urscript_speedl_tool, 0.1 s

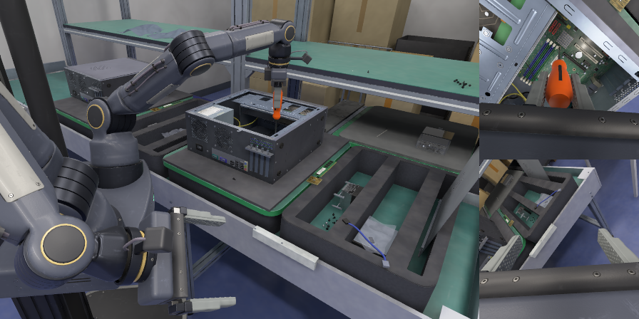R -22 366 343, 78 47 41, 15 50 -85, 110. L 132 346 1022, 3 100 4, -8 4 -100, 32. Camera 672, 1 49 87, 100 -2 0

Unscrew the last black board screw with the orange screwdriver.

speedl(in_tool([-0.001, 0.001, -0.005, 0.00, 0.00, 0.00]), a=5) # right
rq_move(0) # right
speedl(in_tool([-0.001, -0.011, 0.000, -0.08, -0.03, 1.92]), a=5) # left
rq_move(255) # left
